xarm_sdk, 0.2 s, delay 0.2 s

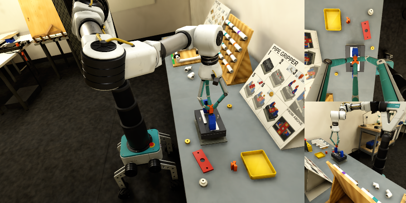R 429 -382 189, 0 0 -100, -85 53 0, 11, tips 0 -13 199, 12 6 200, -7 5 199. Base. Camera 251 -1018 740, -7 80 -59, 98 -6 -19
arm.set_servo_cartesian([428.6, -382.3, 189.5, 179.9, 0.1, -122.1])
arm.set_gripper_position(53)
arm.move_thumb(0.0, -13.4, 199.4)
arm.move_index(12.2, 6.5, 199.6)
arm.move_middle(-7.2, 4.5, 198.8)
base.move(0.0, 0.0, 0.0)

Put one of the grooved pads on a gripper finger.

arm.set_servo_cartesian([428.9, -382.7, 186.2, 179.9, 0.0, -122.2])
arm.set_gripper_position(0)
arm.move_thumb(0.0, -5.2, 197.0)
arm.move_index(1.2, -0.5, 195.6)
arm.move_middle(1.8, -0.5, 195.8)
base.move(0.0, -0.1, 0.0)
